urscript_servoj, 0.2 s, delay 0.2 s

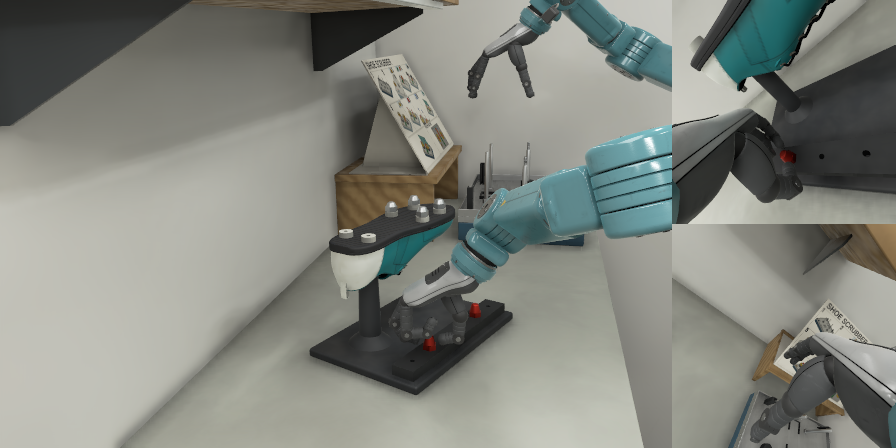R joints 118 42 -72 99 78 -98 55, 532 -196 353, 0 0 -100, 100 0 0, 96, tips 15 -12 123, 21 106 124, 4 106 125. L joints 109 66 -122 121 42 -65 93, 493 337 34, 0 0 -100, -93 -38 0, 14, tips 17 -26 106, 18 -67 107, 6 -43 75. Torso joints 276. Base. Camera 197 1125 470, 47 -84 -28, -88 -48 -5
servoj([2.0591, 0.7259, -1.2554, 1.7323, 1.3589, -1.7099, 0.9557]) # right
rq_move(0) # right
set_thumb([0.015, -0.012, 0.123]) # right
set_index([0.021, 0.106, 0.124]) # right
set_middle([0.004, 0.106, 0.125]) # right
servoj([1.9020, 1.1557, -2.1267, 2.1067, 0.7270, -1.1410, 1.6315]) # left
rq_move(218) # left
set_thumb([0.017, -0.026, 0.106]) # left
set_index([0.018, -0.067, 0.107]) # left
set_middle([0.006, -0.043, 0.075]) # left
set_torso([0.276])
set_base([0.000, 0.000, 0.0000])

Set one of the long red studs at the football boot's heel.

servoj([2.0619, 0.7251, -1.2542, 1.7310, 1.3602, -1.7120, 0.9550]) # right
servoj([1.9272, 1.1371, -2.1855, 2.0987, 0.7085, -1.1152, 1.6683]) # left
set_thumb([0.017, -0.026, 0.107]) # left
set_torso([0.275])
